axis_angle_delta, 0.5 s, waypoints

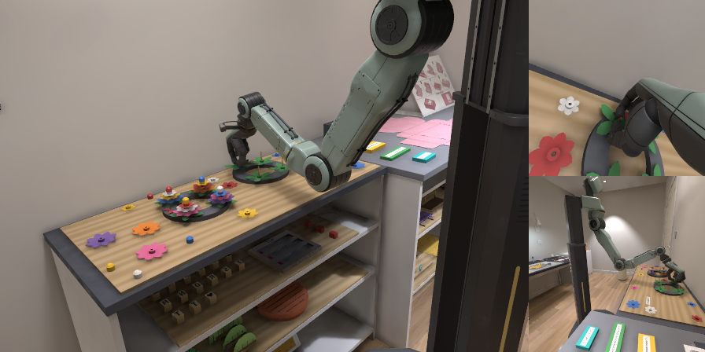R 491 -511 44, 0 0 -100, 44 -90 0, 2, tips 23 41 129, 25 69 131, 8 54 76, -13 52 68. Base. Camera 324 800 514, 6 -93 -37, -100 -4 -6

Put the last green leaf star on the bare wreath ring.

position: 0.0 0.0 -1.2; gripper: 0.0; thumb: 0.0 0.5 -0.3; index: 0.1 -0.6 -0.3; middle: 0.0 0.0 0.0; ring: 0.0 0.0 0.0
base: 0.0 0.0 0.0
